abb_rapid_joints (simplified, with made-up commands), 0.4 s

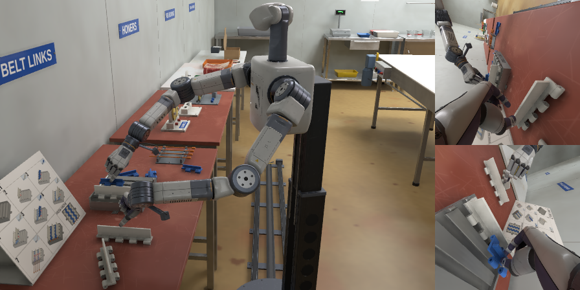R joints 74 24 -101 69 58 -22 -15, 712 -59 102, 52 -15 -84, 32 95 3, 0, tips 15 37 124, 16 54 126, 6 45 66, -10 42 58, -22 41 53. L joints 40 27 -22 57 -97 74 53, 667 240 77, 58 -20 -79, 32 95 0, 9, tips 15 -29 124, 15 -64 125, 7 -43 74, -10 -40 66, -21 -39 59. Torso joints 878. Base. Camera 610 1558 848, -19 -91 -36, -98 20 0
T_ROB_R: MoveAbsJ [74.2,23.6,-100.8,69.1,57.8,-22.4,-15.1], v10, fine, tool0;
T_ROB_R: g_MoveTo 0.0;
T_ROB_R: Set_thumb [15.0,37.0,124.1];
T_ROB_R: Set_index [16.4,53.8,125.7];
T_ROB_R: Set_middle [6.3,44.6,65.7];
T_ROB_R: Set_ring [-9.7,41.8,58.4];
T_ROB_R: Set_little [-21.8,40.8,52.8];
T_ROB_L: MoveAbsJ [39.6,27.0,-22.0,56.8,-97.1,73.7,52.8], v10, fine, tool0;
T_ROB_L: g_MoveTo 9.2;
T_ROB_L: Set_thumb [14.8,-29.4,124.4];
T_ROB_L: Set_index [15.5,-64.3,125.3];
T_ROB_L: Set_middle [6.6,-42.9,73.9];
T_ROB_L: Set_ring [-9.8,-40.0,65.8];
T_ROB_L: Set_little [-21.4,-39.2,59.1];
Set_torso [877.6];
Set_base [0.0,0.0,0.0];

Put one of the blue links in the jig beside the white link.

T_ROB_R: MoveAbsJ [74.2,21.4,-101.9,64.8,61.9,-20.4,-18.8], v50, fine, tool0;
T_ROB_R: Set_thumb [16.0,41.0,123.1];
T_ROB_R: Set_index [17.4,49.7,123.7];
T_ROB_R: Set_middle [6.3,43.9,66.1];
T_ROB_R: Set_ring [-9.8,42.1,58.9];
T_ROB_R: Set_little [-21.6,40.8,52.7];
T_ROB_L: MoveAbsJ [39.6,27.0,-21.9,56.8,-97.1,73.7,52.7], v10, fine, tool0;
T_ROB_L: g_MoveTo 9.5;
T_ROB_L: Set_thumb [14.7,-29.3,124.4];
T_ROB_L: Set_index [15.0,-64.4,125.5];
T_ROB_L: Set_middle [6.6,-43.0,73.8];
T_ROB_L: Set_ring [-9.9,-40.0,65.7];
T_ROB_L: Set_little [-21.4,-38.9,59.0];
Set_base [-0.1,-0.1,0.0];
